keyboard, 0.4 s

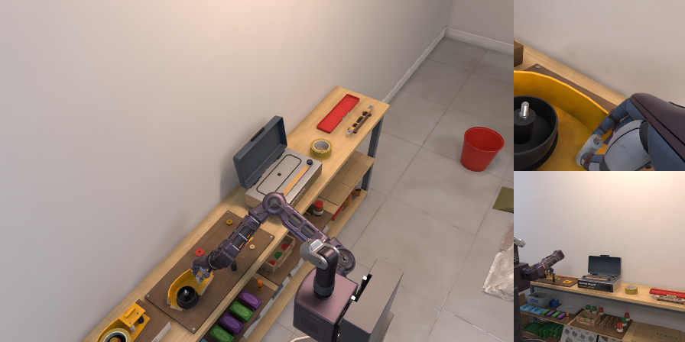R -276 1549 939, -18 96 -19, -76 -2 65, 9, tips 14 25 104, 15 55 105, 5 38 53, -8 35 47, -18 35 43. Base. Camera 2390, -2 72 70, 100 3 0

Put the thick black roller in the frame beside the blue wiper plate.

> z4 thumb -1 -2 0 index -2 2 0 middle 0 -1 8 ring 0 0 6 little 0 -2 4
